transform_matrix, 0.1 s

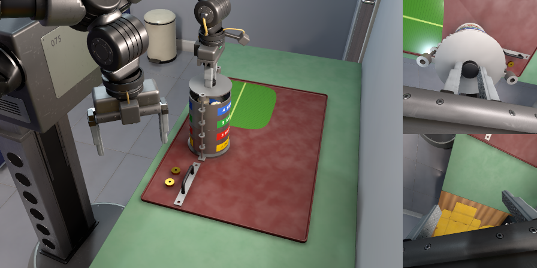R 441 -240 361, 0 0 -100, 76 65 0, 110. L 427 186 250, -1 0 -100, 11 -99 0, 29. Base. Camera 789 -718 867, -30 70 -64, 92 40 1
right matrix: -0.647 0.762 0.004 0.441 0.762 0.647 -0.001 -0.240 -0.003 0.002 -1.000 0.361; gripper: 0.110
left matrix: 0.994 0.106 -0.006 0.427 0.106 -0.994 0.002 0.186 -0.006 -0.003 -1.000 0.250; gripper: 0.029
base: 0.000 0.000 0.000

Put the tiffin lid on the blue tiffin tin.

left matrix: 0.994 0.106 -0.006 0.427 0.106 -0.994 0.002 0.186 -0.006 -0.003 -1.000 0.245; gripper: 0.000
